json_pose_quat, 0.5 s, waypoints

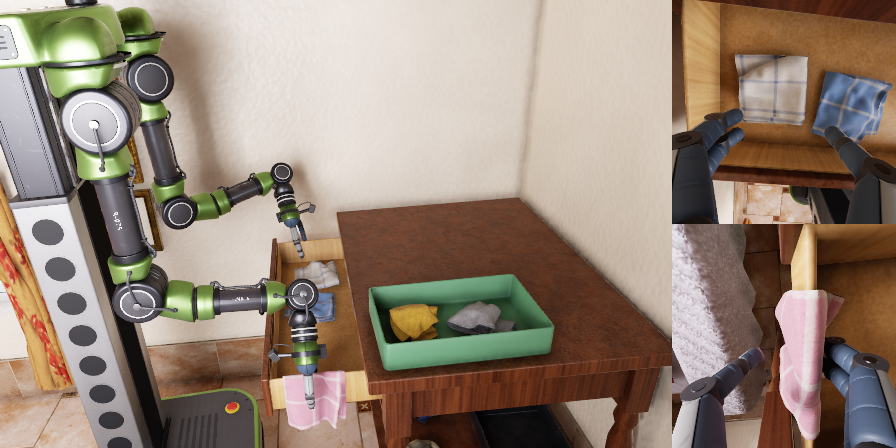R 402 -283 674, 1 2 -100, 8 100 2, 50, tips 0 -34 146, 12 34 147, -12 34 147. L 443 285 762, 21 -2 -98, -8 -100 0, 90, tips 0 54 146, 12 -53 147, -12 -52 147. Base. Camera 363 -1187 1542, 12 89 -43, 99 -16 -5
{"right": {"position": [0.402, -0.283, 0.674], "rotation": [0.004, 0.042, 0.999, 0.008], "gripper": 0.050, "thumb": [0.000, -0.034, 0.146], "index": [0.012, 0.034, 0.147], "middle": [-0.012, 0.034, 0.147]}, "left": {"position": [0.443, 0.285, 0.762], "rotation": [0.004, 0.994, -0.042, 0.106], "gripper": 0.090, "thumb": [0.000, 0.054, 0.146], "index": [0.012, -0.053, 0.147], "middle": [-0.012, -0.052, 0.147]}, "base": [0.000, 0.000, 0.000]}

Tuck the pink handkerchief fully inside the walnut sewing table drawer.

{"right": {"position": [0.403, -0.270, 0.674], "rotation": [0.004, 0.043, 0.999, 0.007], "gripper": 0.047, "index": [0.012, 0.030, 0.147], "middle": [-0.012, 0.030, 0.146]}, "left": {"index": [0.012, -0.052, 0.147], "middle": [-0.012, -0.053, 0.147]}}
